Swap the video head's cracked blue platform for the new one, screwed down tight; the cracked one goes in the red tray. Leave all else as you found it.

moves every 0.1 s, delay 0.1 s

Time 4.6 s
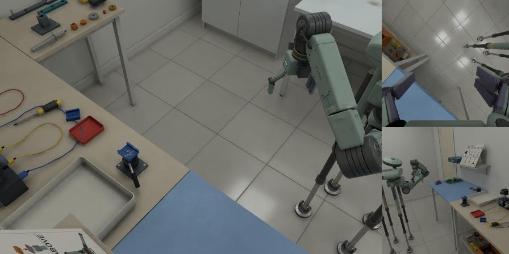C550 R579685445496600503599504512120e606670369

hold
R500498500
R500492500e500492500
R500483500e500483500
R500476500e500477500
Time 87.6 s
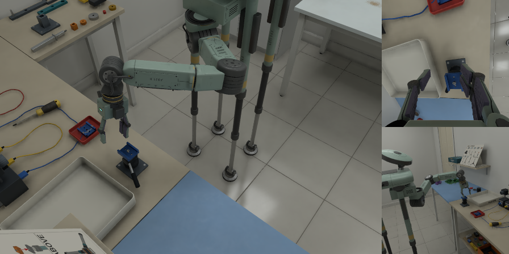C550 R426714429476592470581536547062e530672448

R454493534478522512500
R454495535483523507500
R454497536488524502500
R454498536492525498500
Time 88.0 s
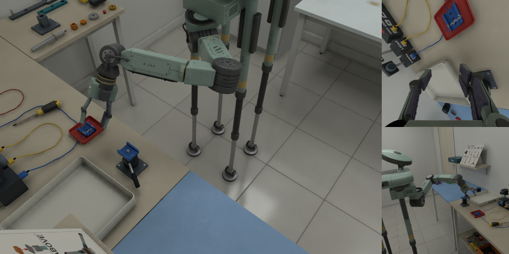C550 R407712444458582461587549509062e523670447

R454498536493524496500e460500496
R455500536494523496500
R455502535494523496500
R456504535494524496500
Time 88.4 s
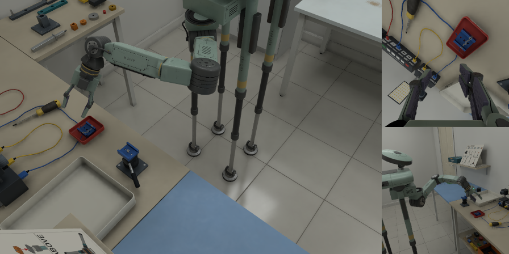C550 R390712457452582468588543479062e505670447

R456506535495524494500
R457509534498522488500
R457512535502522482500
R458517535504522478500
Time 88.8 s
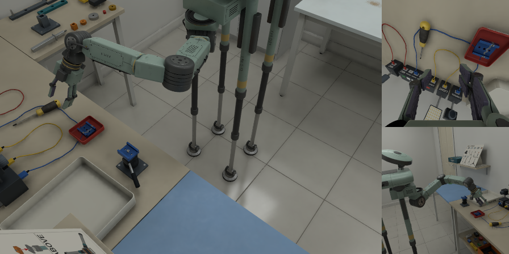C550 R372716472458589481581528449062e482669451

R460520534505522476500
R462520532504521476500
R464519531504520478500
R471516525503516482500
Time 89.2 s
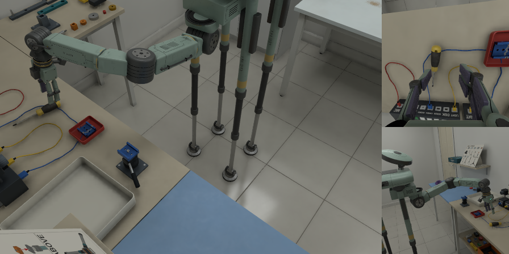C550 R354725487491600498566505425062e450674468

R479512517502512487500
R489506509501506493500
hold
hold
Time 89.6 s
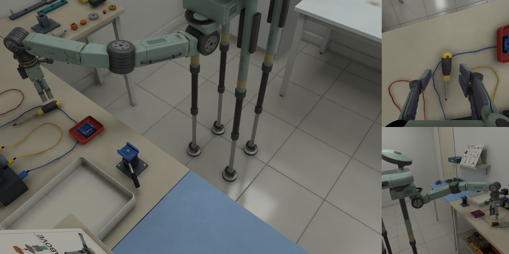C550 R350727490501600500560500420062e438677480

hold
hold
R499511499
R499522497
